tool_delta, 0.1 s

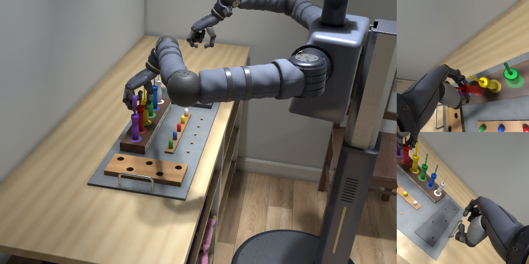R 40 626 1744, 0 100 0, -100 0 -2, 11, tips 17 28 106, 18 66 108, 6 44 74, -10 40 66, -21 39 59. L -158 712 1398, 10 99 -13, 99 -9 7, 25, tips 15 -27 124, 24 -67 125, 6 -67 125, -10 -42 63, -22 -39 58. Base. Camera 854, 2 50 87, 100 -5 0

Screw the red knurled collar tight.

R499500500500500500501t500499500i500500500m500500500r500500500l501500499 L500500500500500500499t500500500i500500500m500500500r500501502l501500501 B500500500
